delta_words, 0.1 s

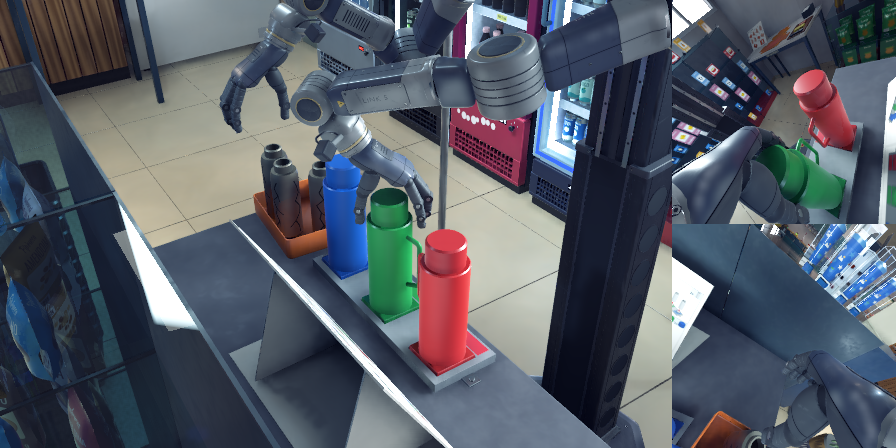R -170 542 1177, 0 100 0, -90 0 -43, 79, tips 15 0 124, 21 93 125, 4 93 125, -12 94 121, -27 92 108. L 56 639 971, 0 100 0, -99 0 16, 87, tips 17 4 124, 21 -98 126, 3 -97 126, -13 -92 122, -27 -91 108. Base. Camera 844, -3 55 83, 100 6 0

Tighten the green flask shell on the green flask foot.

R right 0 close 1t500500500i500499500r500501501l499503499 L right 0 tipaway 0 open 4t498501500i500500499m501499500r500494500l500495499 B500500500
